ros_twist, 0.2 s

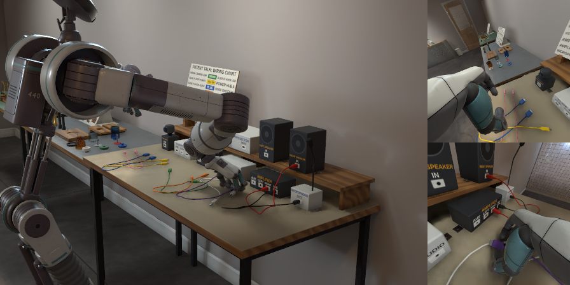R 715 -86 807, 37 9 -92, 24 -97 0, 18, tips 24 31 134, 25 85 135, 9 54 93. L 573 512 1036, 25 0 -97, 0 -100 0, 20, tips 24 -30 134, 25 -87 135, 8 -54 93. Base. Camera -589 -1731 1571, 57 78 -26, 81 -59 0

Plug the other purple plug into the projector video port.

right_twist: {linear: {x: -0.014, y: -0.004, z: 0.029}, angular: {x: 0.00, y: 0.00, z: 0.00}}
right_gripper: {position: 0.018}
right_thumb: {thumb_x: 0.000, thumb_y: 0.000, thumb_z: 0.000}
right_index: {index_x: 0.000, index_y: 0.000, index_z: 0.000}
right_middle: {middle_x: 0.000, middle_y: 0.000, middle_z: 0.000}
left_twist: {linear: {x: 0.000, y: 0.000, z: 0.000}, angular: {x: 0.00, y: 0.00, z: 0.00}}
left_gripper: {position: 0.020}
left_thumb: {thumb_x: 0.000, thumb_y: 0.000, thumb_z: 0.000}
left_index: {index_x: 0.000, index_y: 0.000, index_z: 0.000}
left_middle: {middle_x: 0.000, middle_y: 0.000, middle_z: 0.000}
cmd_vel: {linear: {x: 0.000, y: 0.000}, angular: {z: 0.00}}
